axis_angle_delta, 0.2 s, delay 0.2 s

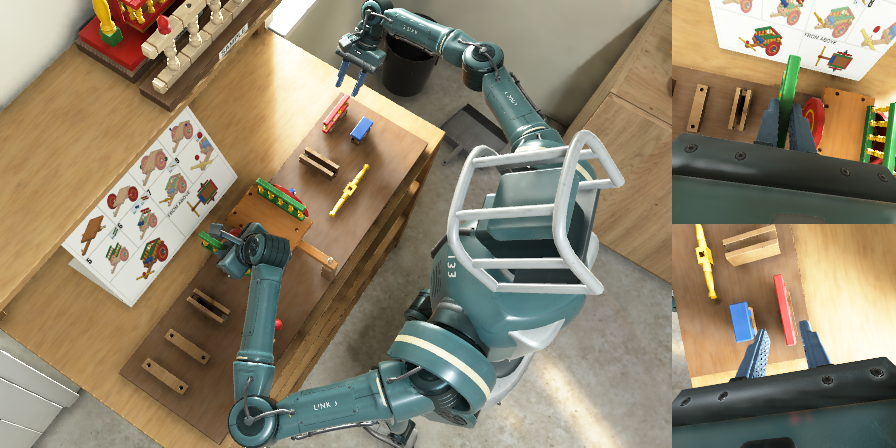R 573 -370 136, 0 51 -86, 100 0 0, 38. L 535 186 225, 57 0 -82, -1 -100 0, 13. Base. Camera 140 535 1547, 16 -37 -92, -84 -54 7

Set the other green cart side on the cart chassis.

right position: 0.0 0.0 0.0
left position: 0.0 -8.7 0.5; rotation: -0.77 -0.57 -0.27 0.1; gripper: 0.0
base: 0.0 0.0 0.0
